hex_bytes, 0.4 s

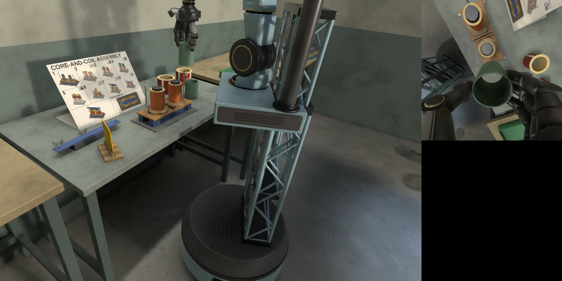R -96 265 1323, 0 100 1, -51 -1 86, 75, tips 0 -49 176, 30 41 177, 0 50 178, -30 41 178. Base. Camera 1394, 4 53 85, 100 -8 0

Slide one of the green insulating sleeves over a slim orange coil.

B0A704A048008008009A6800800800800800800800800800800800800800800800
